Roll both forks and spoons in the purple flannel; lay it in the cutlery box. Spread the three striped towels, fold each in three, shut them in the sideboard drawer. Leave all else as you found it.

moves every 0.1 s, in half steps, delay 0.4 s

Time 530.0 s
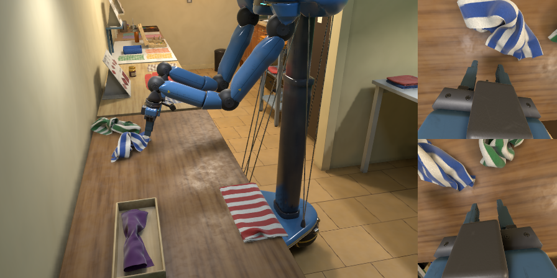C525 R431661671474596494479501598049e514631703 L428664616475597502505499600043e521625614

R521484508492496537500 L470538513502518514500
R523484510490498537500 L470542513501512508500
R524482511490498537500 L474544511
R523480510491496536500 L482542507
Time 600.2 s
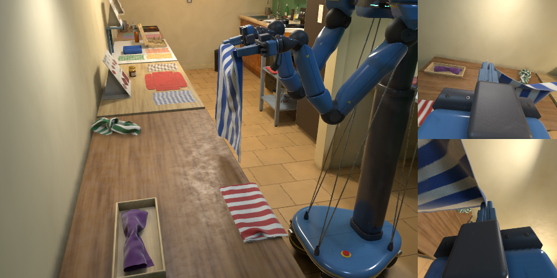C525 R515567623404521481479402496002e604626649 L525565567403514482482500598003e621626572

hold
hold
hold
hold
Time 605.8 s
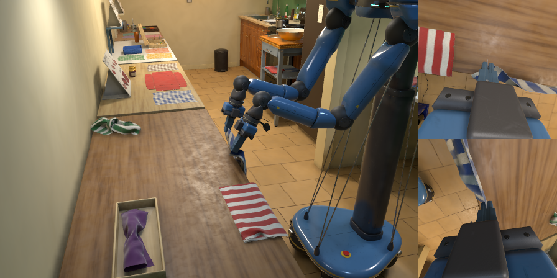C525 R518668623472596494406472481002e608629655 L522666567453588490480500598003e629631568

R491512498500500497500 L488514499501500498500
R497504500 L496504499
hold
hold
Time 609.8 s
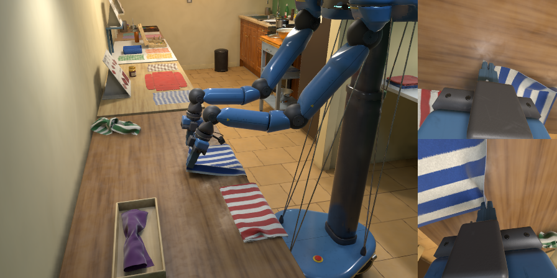C525 R470679613479598495404479481002e557622644 L474676557459591492480500598003e578625559

B531500501
B530500501
B529500500
B528500500
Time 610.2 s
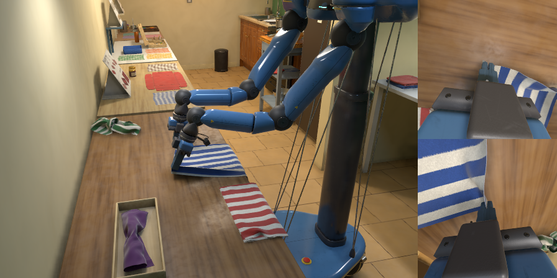C525 R456679610480598495404479481002e543622641 L459676554459591492480500598003e563625556

B526500500
B524500500
B521500500
B519500500
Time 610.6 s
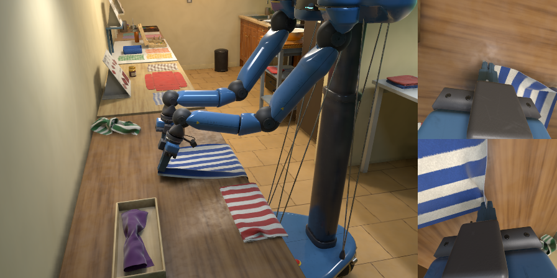C525 R444679608480598495404479481002e533622639 L448676552459591492480500598003e554625554

B516500500
B513500501
B511500501
B508500500
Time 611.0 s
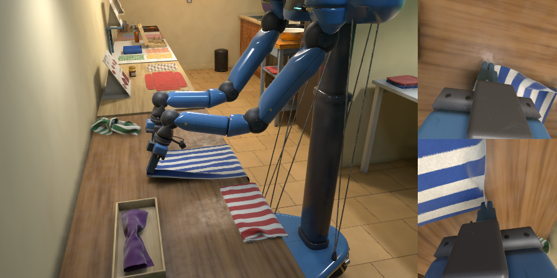C525 R433679605480598495404479481002e520622636 L437676549459591492480500598003e541625551

B505500500
hold
hold
hold
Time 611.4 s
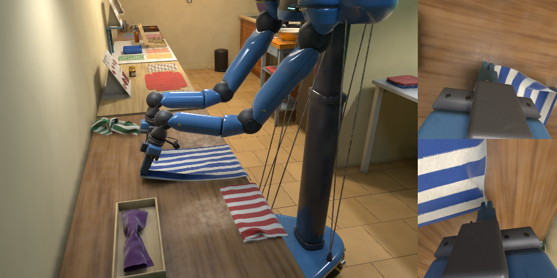C525 R428679604480598495404479481002e516622635 L432676548459591492480500598003e537625550

hold
hold
hold
hold
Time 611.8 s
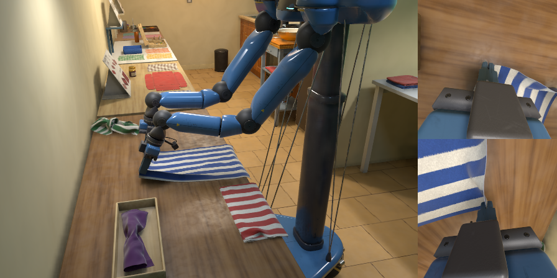C525 R428679604479598495404479481002e515622635 L432676548459591492480500598003e536625550

hold
hold
R494504501 L497504500
R487508500500500503500 L493512500
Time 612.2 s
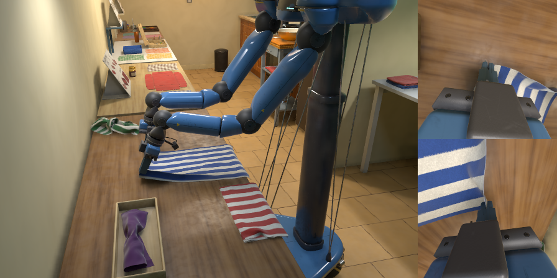C525 R428679604480598495404479481002e515622635 L431676548459591492480500598003e536625550

R480514500499500504500 L488520496
R477518500499500504500 L485524496
R479518502499502504500 L487522498
R482514501 L491520498
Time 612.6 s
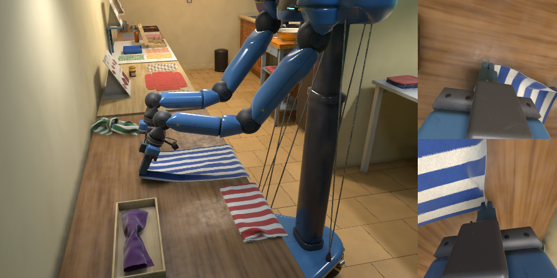C525 R426680604479598495404478481002e514622635 L431677548459591492480500598003e535624550

R486512502500500503500 L494518498
R489510502 L496514499498502499500
R492508501499500502500 L498510499500502497500
hold
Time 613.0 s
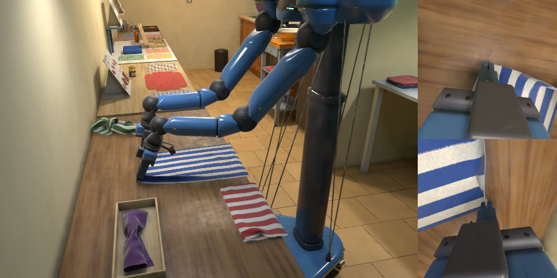C525 R422684604476597495405476481002e512620634 L428682547459591492480500598003e532622550

L497504500
hold
R500506500
L500502500
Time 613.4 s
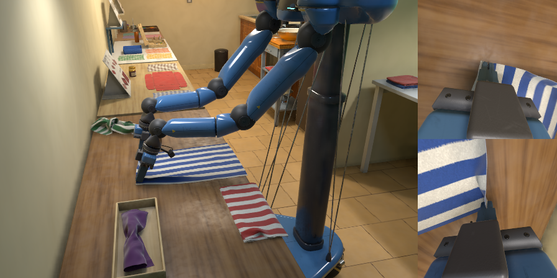C525 R420685604475597495405474481002e509618634 L427685547460591492481500598003e530620550

hold
R499506502500500500524 L500502500500500500540
L500504500500500500540
L498504499500500500540
R499504502502500501500 L497502500500500500536
R496502502500500503500 L497500500
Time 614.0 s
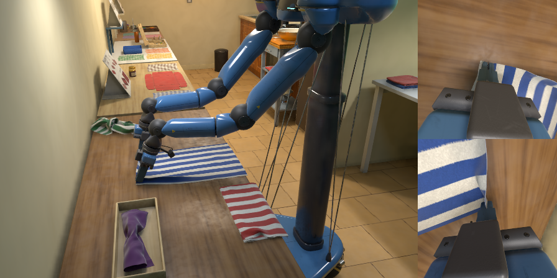C525 R420685604474597495405474481002e509618634 L427685547460591492481500598003e530620550

R492496501499500504500 L501500496
R487496500498500506500 L504500491
R481496498498500506500 L504500488
R481496498499500504500 L502500487
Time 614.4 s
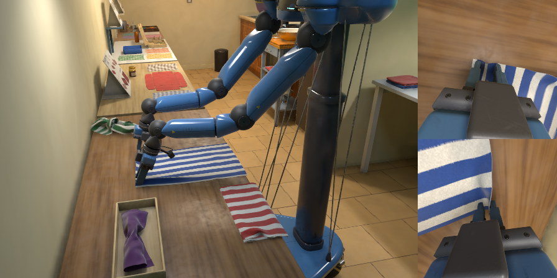C525 R419686605474596495406473481022e509618634 L427686547460591492481500598039e530620550

R481496498499500504500 L502500487
R483496500499500504500 L503500490
R487496500499500504500 L503500492
R493498500 L502500494
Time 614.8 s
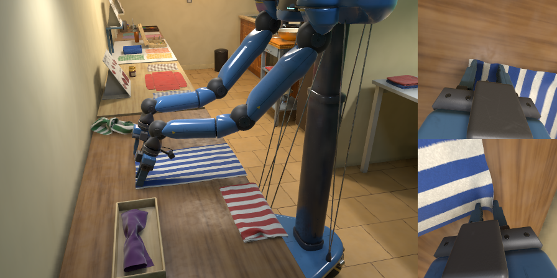C525 R416685605470595494407469481026e509617634 L428686545460591492481500598046e530621549

R497500500500500503500
hold
R501500498
hold
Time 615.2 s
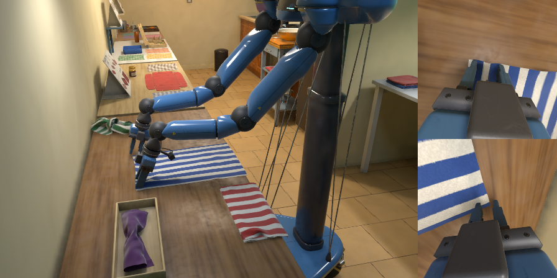C525 R413684604467594493408466482026e506615634 L428686543460591492481500598046e531621548

R500498500500500500522 L500500500500500500509
R503488500 L500500497
R506478499498502499500 L501500496
R507474498497508500500 L502500494
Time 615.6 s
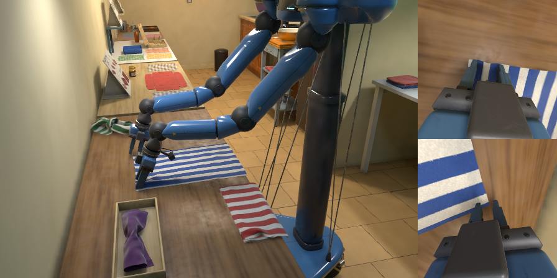C525 R412684604466594493408465482026e507616634 L428686543460591492481500598046e531621548

R506472499494512501500
R508476499493516500500 L501500498
R508482499494516501500 L501500498
R506488499496514499500
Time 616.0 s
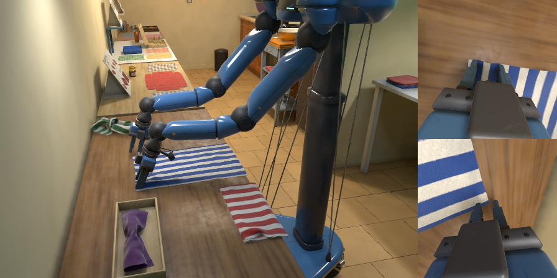C525 R413682604466594493408466482026e508617634 L428686542460591492481500598046e531621548

R504494501496510499500
hold
hold
hold
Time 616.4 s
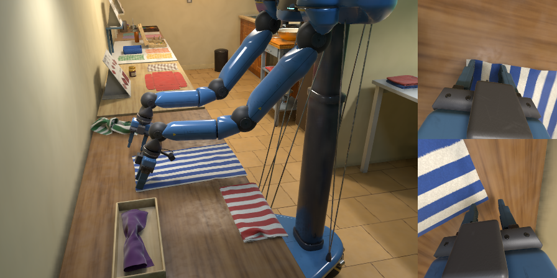C525 R414677604465593493407464494048e510619635 L428686542460591492481500598055e531621547

R501498498500504500500 L500498500
R501496498497510500500
R502494497493516500500 L500496500
R504494498491522498500 L500492500
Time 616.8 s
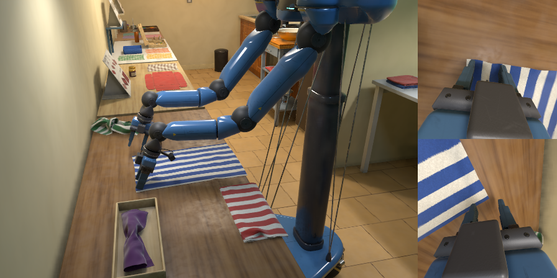C525 R415676604465593493407465499048e511620635 L428686542460591492481500598055e531621547

R505492496490528497500 L500490500
R505490496487532498500 L500490500500500497500
R504490495486532499500 L500490500
R504494495488532499500 L500488500
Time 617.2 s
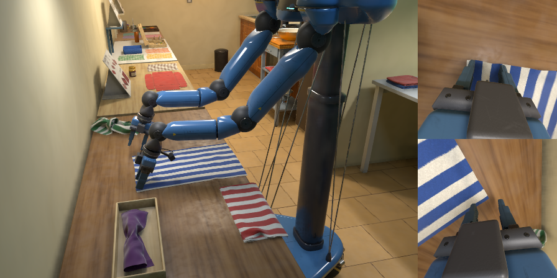C525 R415675604464593493407465507048e511620635 L428685541460591492481500598055e531621547

R504494495488534499500 L502490501
R502494497487534498500 L500490500
R502498497487532498500 L500490500501500498500
R501500496487532498500 L500490500
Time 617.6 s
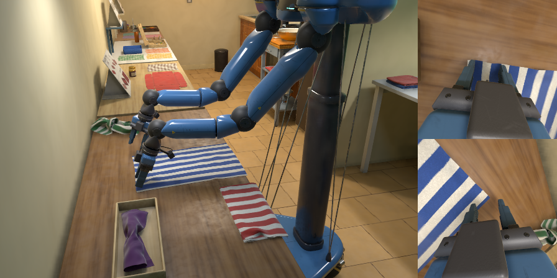C525 R416674603464593492411468531048e512621635 L428683541461592492481500598055e531621547

R501500496487534498500 L500490500
R501500496487534498500 L500490500
R502500494487532498500 L500488500
R502500494487532498500 L501490498
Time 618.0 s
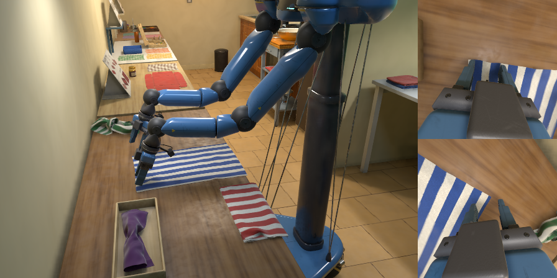C525 R417673602463593493424474559048e513621634 L428681542462592493481500598055e531621547

R501500496487532498500 L500490500501500498500
R501502496487532498500 L500490500
R501504496487534498500 L500488500
R499504494487532498500 L500490500
